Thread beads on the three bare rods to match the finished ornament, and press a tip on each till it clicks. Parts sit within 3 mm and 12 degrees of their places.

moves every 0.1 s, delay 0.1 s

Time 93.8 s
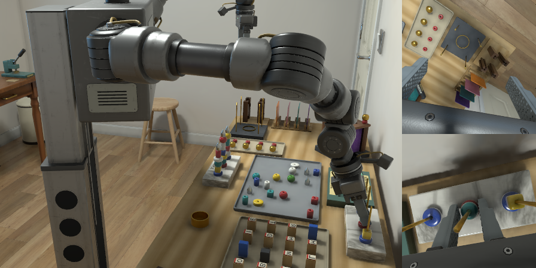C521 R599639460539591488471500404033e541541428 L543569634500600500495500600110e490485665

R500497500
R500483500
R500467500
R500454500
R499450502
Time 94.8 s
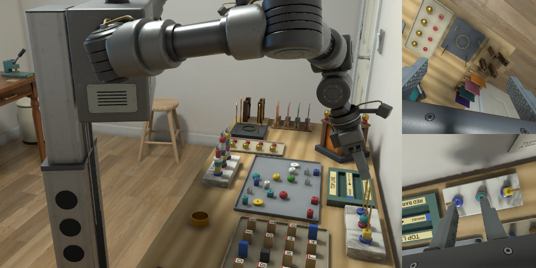C521 R597612468540591489471500404032e540523430 L542569634500600500495500600110e490485665

R485516549
R484518548500498500500
R485518547
R485518547500499500500e510510544
R485518546500498500500
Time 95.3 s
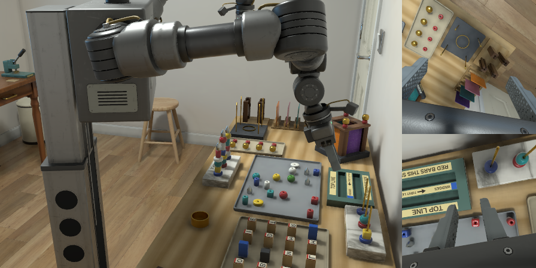C521 R589620494540591490474500403032e548528450 L543569634500600500495500600110e490485665

R485518547
R485518547500499500500
R485518547500498500500
R485518546
R485518546500498500500
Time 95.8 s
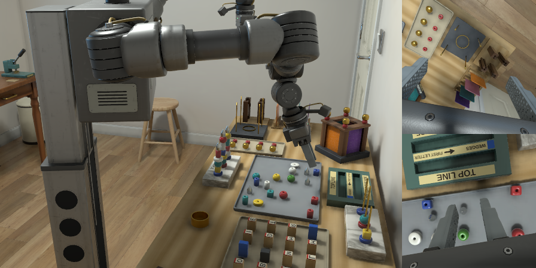C521 R581630520540591490477500403032e551536474 L543569634500600500495500600110e490485665

R486517544
R488514536e494511536
R492509524
R496504511
hold
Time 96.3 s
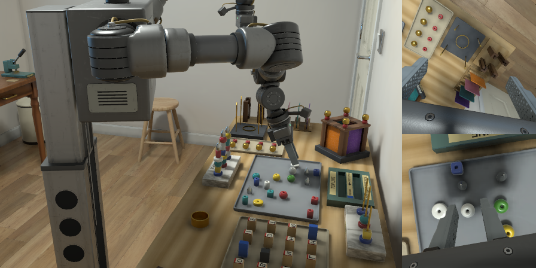C521 R575638540540591491479499402032e547543495 L543569634500600500495500600110e490485665

hold
hold
R501509501
R501517501
R500520500
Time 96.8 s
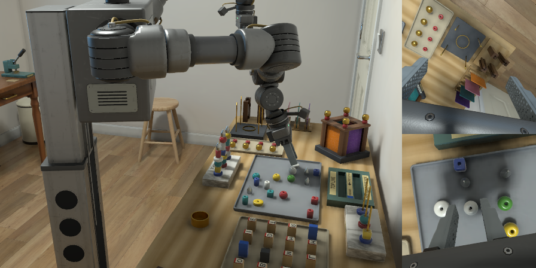C521 R575639541540591491479500402032e547544496 L543569634500600500495500600110e490485665

R500516499
R499511499
R499505500
R500502500
hold
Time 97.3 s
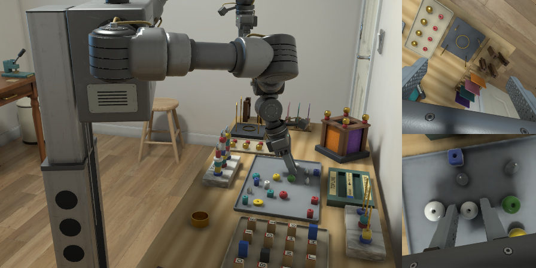C521 R575647541540591491479500402032e547550497 L543569634500600500495500600110e490485665

hold
R500499500500500500487
hold
hold
hold
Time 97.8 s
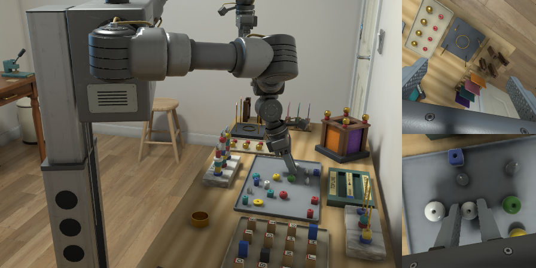C521 R575647541540591491479500402023e547550497 L543569634500600500495500600110e490485665

R500498499
R502486496500500500495
R505473491
R511469478
R517474465500501500500
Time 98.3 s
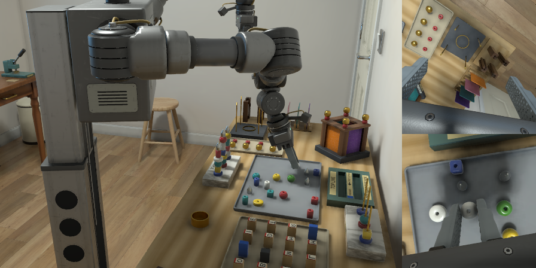C521 R576639538540591491479500402023e548546494 L543569634500600500495500600110e490485665

R520478459500502500500e507479462
R522479458500502500500e504478461
R522479458500502500500
R521480458
R522478458500502500500
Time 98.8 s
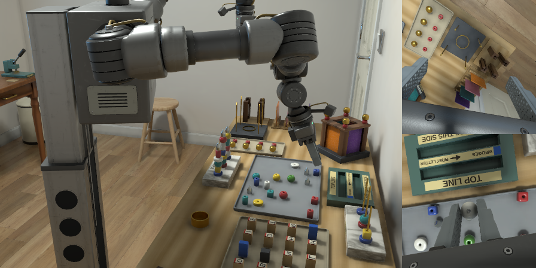C521 R587628516540591490476500403023e550535474 L543569634500600500495500600110e489486664

R521480458
R522480458500502500500
R521480458
R522482458500502500500e493487468
R522485457e493489471
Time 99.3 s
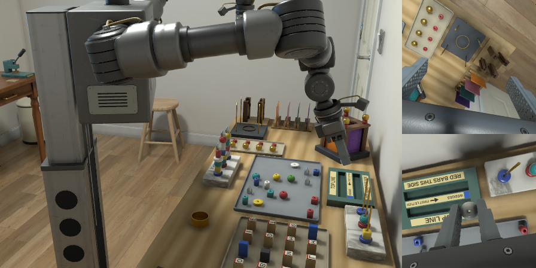C521 R598617493539591489473500404023e548527454 L543569634500600500495500600110e489485664

R522489457500501500500
R521493458500501500500
R517496467500501499500
R512498477
R506499488
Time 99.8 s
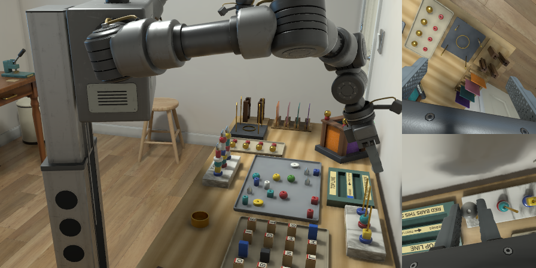C521 R609612473539591488471500404023e544525440 L543569634500600500495500600110e490485665

hold
hold
hold
R494500503
R488501506
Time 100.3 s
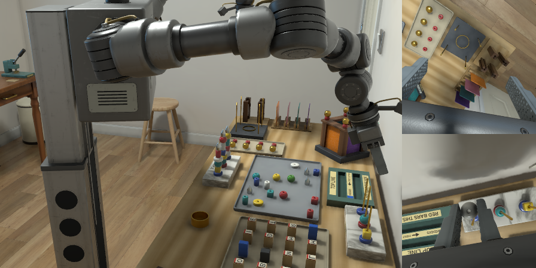C521 R610612471539591488471500404023e544525439 L543569634500600500495500600110e490485665

R485504507
R487507506
R492509503500500501500
R497511501
R500511500
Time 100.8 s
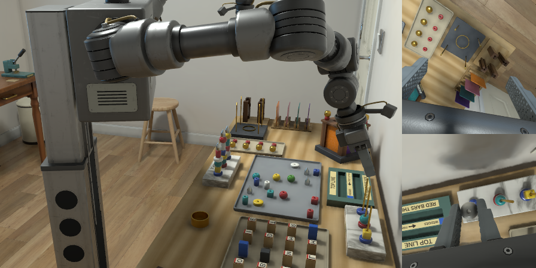C521 R604615474539591488471500404023e544526438 L543569634500600500495500600110e490485665

R500512500
R500516500
R500522500
R500526500e504514506
R500529500
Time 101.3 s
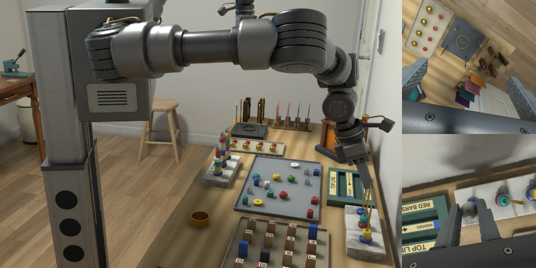C521 R604625474539591488471500404023e545531439 L542569634500600500495500600110e490485665

R500528500
R499527500
R500520500
R500513500
R499506500
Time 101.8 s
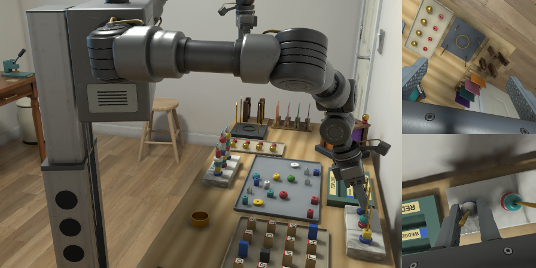C521 R604638474539591488471500404023e546540441 L543569634500600500495500600110e490485665

hold
hold
hold
R500500500500500500510
hold
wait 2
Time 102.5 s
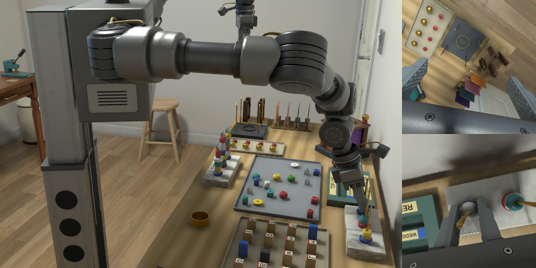C521 R604639474539591488471500404031e546541441 L543569634500600500495500600110e490485665

R500491500
R500475500
R499461501
R496454504
R487462512500497500500
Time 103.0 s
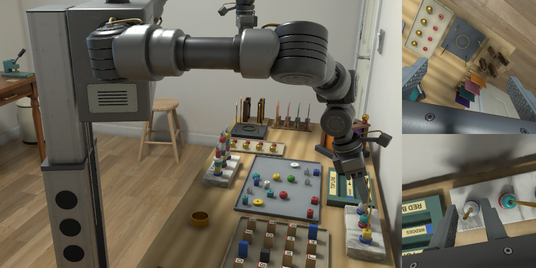C521 R604630474539591488471500404033e546535439 L543569634500600500495500600110e490485665

R475479524500492500500e498480502
R467497532499487500500
R464507536500485500500
R464511537500484501500
R464513536500483501500
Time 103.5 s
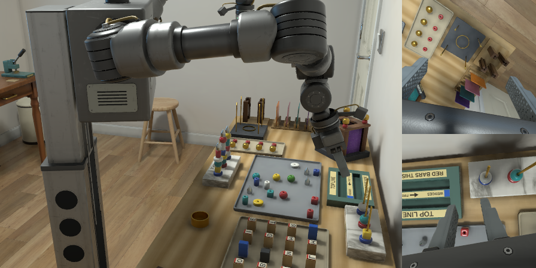C521 R591621487541591495487500401033e545527441 L543569634500600500495500600110e490485665

R464514536500483500500
R463514536500483500500
R464514537500483500500e506509522
R464514536500483501500e506509525
R464513536500483501500e505510525
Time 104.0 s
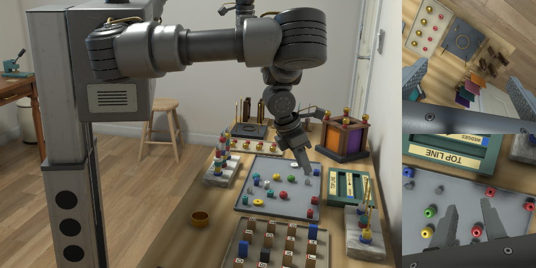C521 R571628507541591507519499402033e548532450 L543569634500600500495500600110e490485665

R463514536500483500500e505514529
R463514535501484500500e505514531
R464514535501484500500
R469511530500487500500
R477508522500492500500
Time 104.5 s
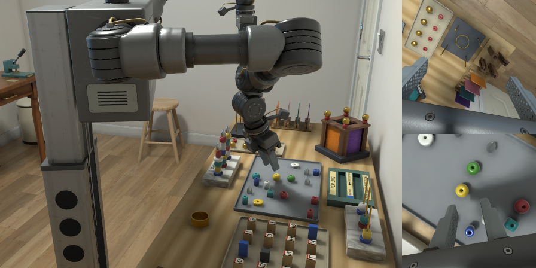C521 R552635526536591520548500412033e551539466 L543569634500600500495500600110e490485665

R486505513
R494502505500499501500
hold
hold
hold
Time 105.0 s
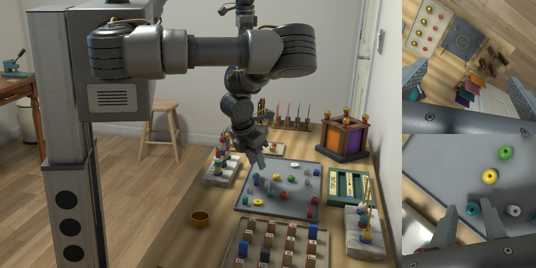C521 R545638533534591522554500416033e551542473 L543569634500600500495500600110e490485665

R500509499
R500517499
R500520499
R500516499
R500510500
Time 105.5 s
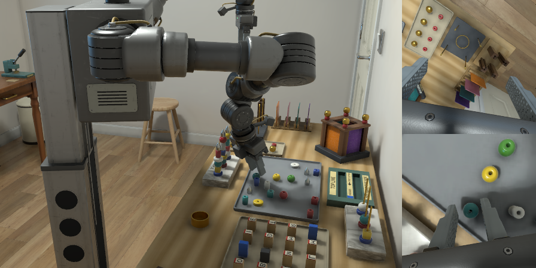C521 R545643533534592522554500416033e551547472 L543569634500600500495500600110e490485665

R499506500
hold
hold
R500499500500500500486
hold
R500500500
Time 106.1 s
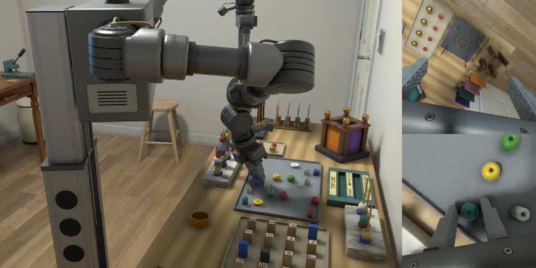C521 R545646532534592522554500416033e550550472 L543569634500600500495500600110e490485665

hold
hold
hold
R501498499500500500495
R503486496500501499500
R506473490500503499500
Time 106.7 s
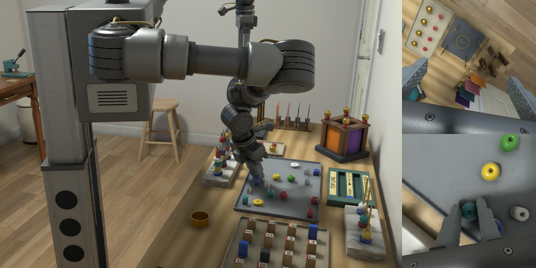C521 R546646532534591522554500416023e550550472 L543569634500600500495500600110e490485665

R514472477500507500500
R523477464500511501500e500474466
R527481457500512501500e497477459
R528483456500512500500e494480458
R528484457500513500500
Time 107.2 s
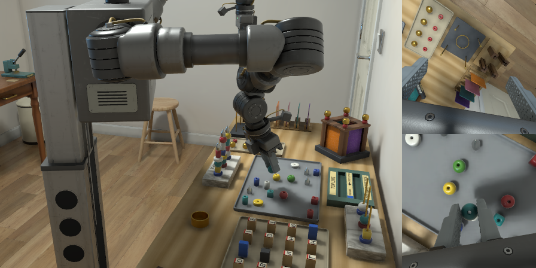C521 R556633516537591516540500408023e550537459 L543569634500600500495500600110e490485665

R528484457500513500500
R527484458500512500500
R528483457500512499500
R527484457500513499500
R527484457499513500500e486486471
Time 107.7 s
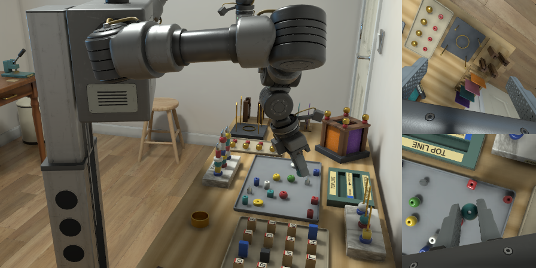C521 R570624493540591507518500402023e544530437 L543569634500600500495500600110e490485665

R527484457499513500500e486486474
R528483457500512500500e486490476
R528484456500512500500e486491478
R527485455500513500500
R527488456499513499500
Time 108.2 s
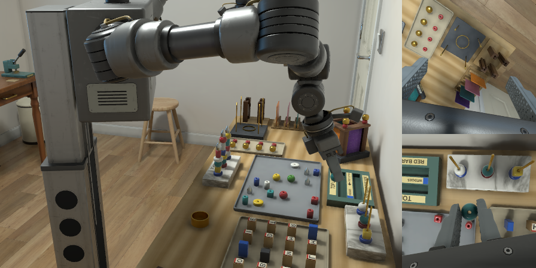C521 R585616469540591498494500400023e536524422 L543569634500600500495500600110e490485665

R528491456499513499500
R528494456500512500500
R526496458500511500500
R521498466500508500500
R514499477
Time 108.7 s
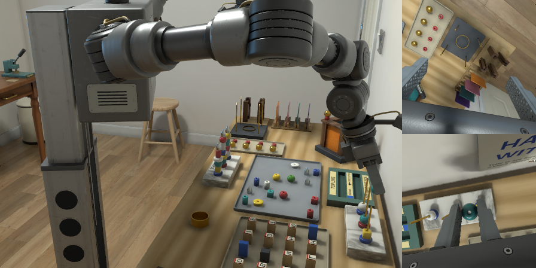C521 R599612446539592489472500404023e532524415 L543569634500600500495500600110e490485665

R507499489499501499500
hold
hold
hold
R493500504
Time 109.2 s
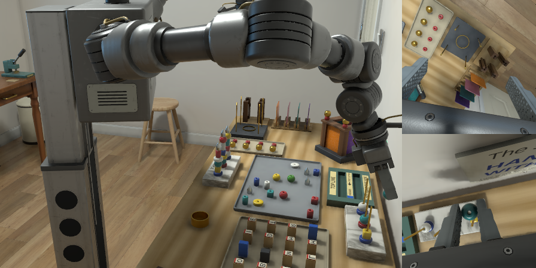C521 R602612442539591487471499404023e531525415 L543569634500600500495500600110e490485665

R487501507e498497498
R484504508e498497498
R486508507
R491513505
R497516502501500501500
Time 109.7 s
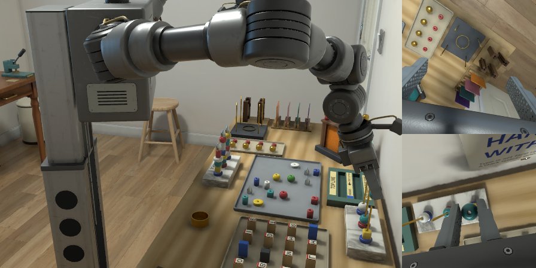C521 R596614445539591487471500404023e530524414 L542569634500600500495500600110e490485665

R500515500
R500512499500500500500
R499514500
R500519500
R500526500
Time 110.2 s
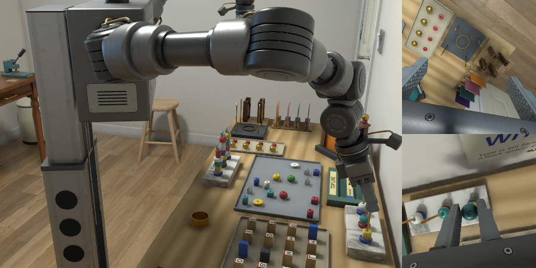C521 R595622445539591488471500404023e532529414 L543569634500600500495500600110e490485665

R500529500
R500524500
R500515500
R499506501
R499502500
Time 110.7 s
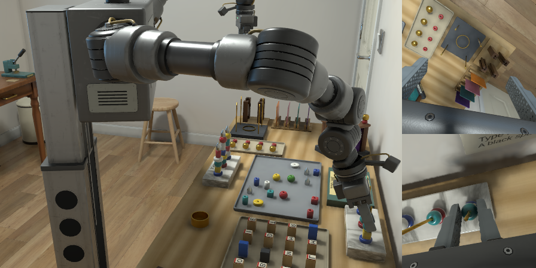C521 R595634445539591488471500404023e533537415 L543569634500600500495500600110e490485665

hold
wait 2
R500499500500500500510
hold
hold
R500500500
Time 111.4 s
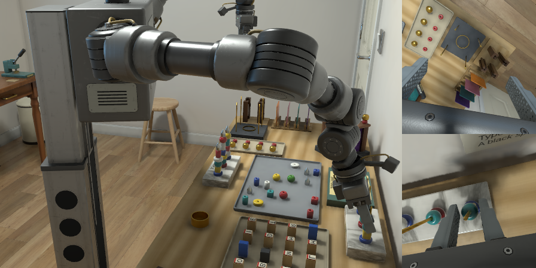C521 R595634445539591488471500404033e533537415 L543569634500600500495500600110e490485665

R500497500
R500482500e498486499
R497468503e496476498
R484469514
R471479525500500500504
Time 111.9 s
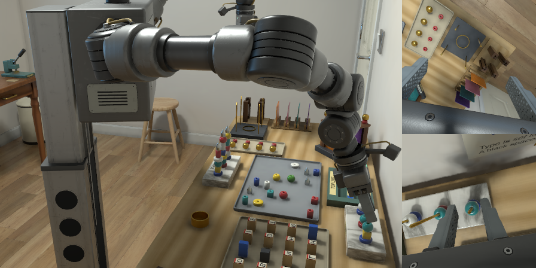C521 R594625446539591488470500404033e533532415 L543569634500600500495500600110e490485665

R464495533
R462508535
R460514537
R461515536
R461515536e520507536
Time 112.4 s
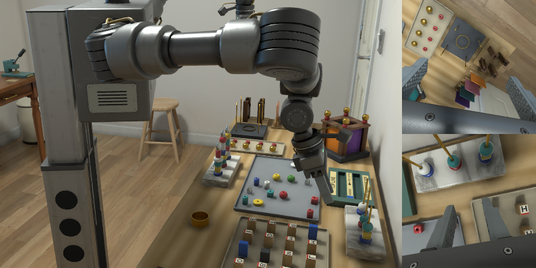C521 R575626464539591488471500404037e536529421 L543569634500600500495500600110e490485665

R459516536e521507543
R460515536e521508551
R460516536e520511559
R461515535e517505571
R462515534e512504576
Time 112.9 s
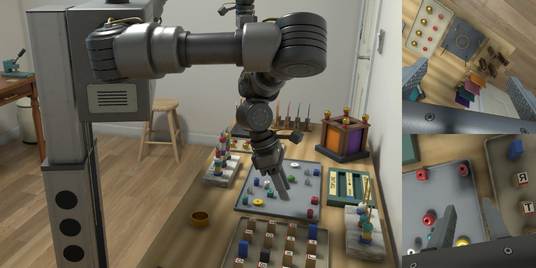C521 R553634484539591488471500404037e547534445 L543569634500600500495500600110e490485665

R470511528e505501566
R478508519e500500551
R489504509e499497527
R497501502e500500506
Re500499500
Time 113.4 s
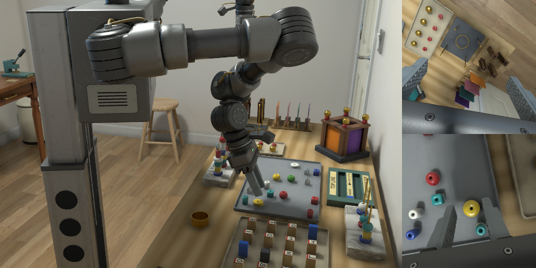C521 R542638495539591488471500404037e550535476 L543569634500600500495500600110e490485664

hold
hold
hold
hold
R500509500
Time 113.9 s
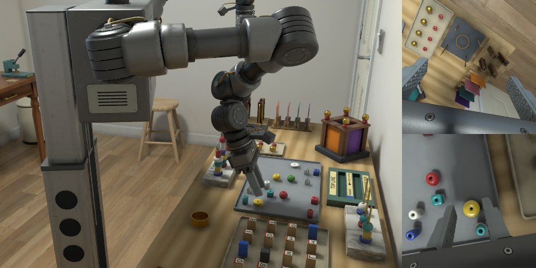C521 R542639495539591488471500404037e550534476 L543569634500600500495500600110e490485664

R500517500
R500519500
R500516501
R500511501
R499506500
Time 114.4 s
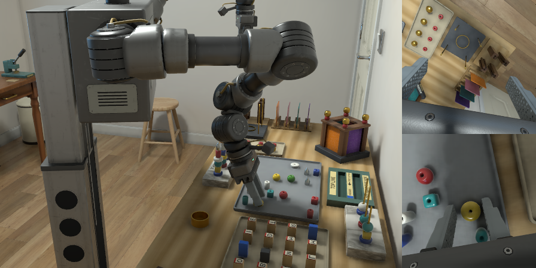C521 R542646495539591488471500404037e551542476 L543569634500600500495500600110e490485664

hold
hold
R500500500500500500486
hold
hold
hold
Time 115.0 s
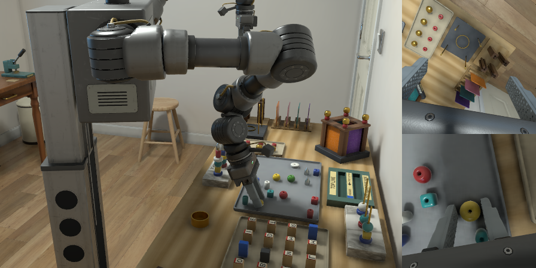C521 R542647495539591488471500404028e551543475 L543569634500600500495500600110e490485664

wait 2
R500498499500500500495
R502485499
R505471497
R516467490
R528469483
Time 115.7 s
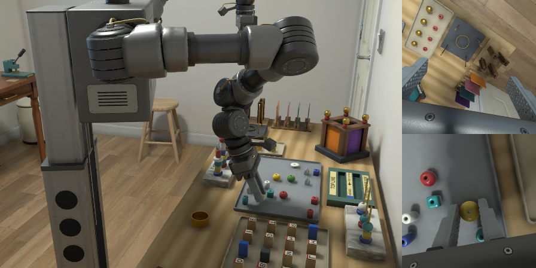C521 R543641494539591488471500404027e551537474 L543569634500600500495500600110e490485664

R536473479
R539476477e490474448
R539476477e488480451
R538476478e487491452
R538476478e486494457
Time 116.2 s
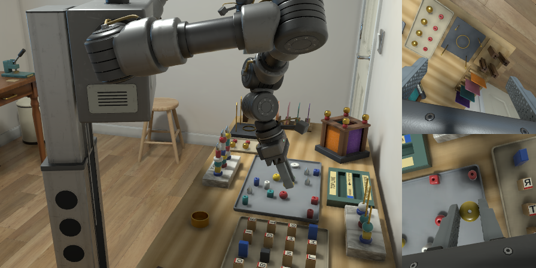C521 R561627483539591488471500404027e546523448 L543569634500600500495500600110e490485665

R538477478
R539479477
R541482477
R541487476
R542491476
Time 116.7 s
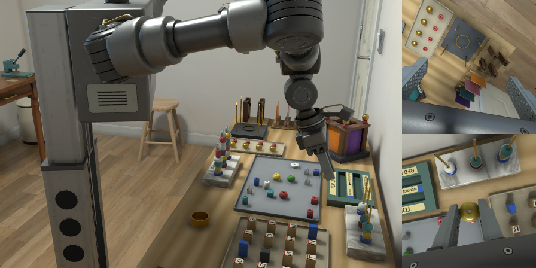C521 R582615471539591488471500404027e539519431 L543569634500600500495500600110e490485665

R543495475
R540498477e500510495
R532500481e501513496
R521500488e501507499
R510500494e501502501
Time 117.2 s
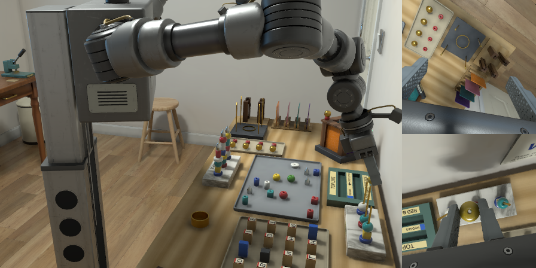C521 R603613459538592488471500404027e538523427 L543569634500600500495500600110e490485665

hold
hold
hold
R494500502
R488500505
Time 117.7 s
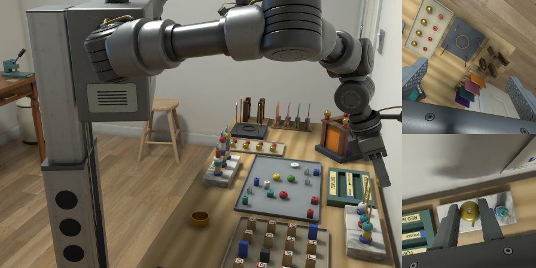C521 R605613457539591488471500404027e539523427 L543569634500600500495500600110e490485665

R486502505
R488504505
R493507503
R498509501
R500513500
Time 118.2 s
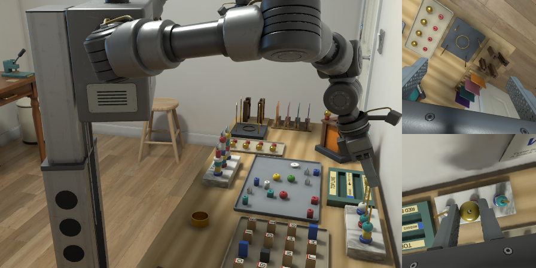C521 R600614459539591488471500404027e538524426 L542569634500600500495500600110e490485665

R500517500
R499523500
R500527500
R500530500
R500528500
